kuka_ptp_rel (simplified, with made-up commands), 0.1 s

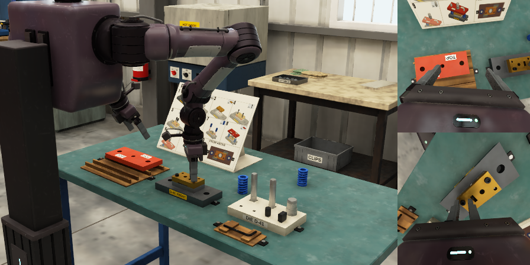R joints 89 31 -130 105 -51 -11 -158, 388 -152 77, 0 -1 -100, 66 75 0, 20. L joints 11 47 -37 127 -61 -60 -79, 412 136 169, 49 -13 -86, -25 -97 0, 110. Torso joints 906. Base. Camera -762 -1142 724, 73 61 -31, 64 -76 0

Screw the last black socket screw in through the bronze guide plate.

R: PTP_REL {A1 0.07, A2 0.05, A3 0.00, A4 -0.01, A5 -0.05, A6 0.12, A7 -0.07}
R: GRIP(0.0)
